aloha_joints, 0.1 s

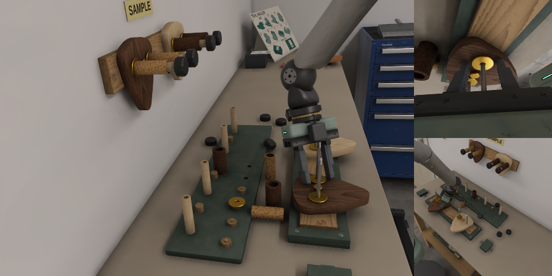R joints -9 22 -12 125 32 53 34, 399 73 63, -21 37 -91, -87 -50 0, 46. Torso joints 533. Base. Camera 430 763 482, 27 -87 -42, -96 -26 -9
[-0.158, 0.382, -0.204, 2.174, 0.562, 0.927, 0.587, 0.42, 0.533, 0.000, 0.000, 0.000]

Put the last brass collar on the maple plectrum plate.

[-0.150, 0.377, -0.211, 2.163, 0.551, 0.945, 0.587, 0.42, 0.533, 0.000, 0.000, 0.000]
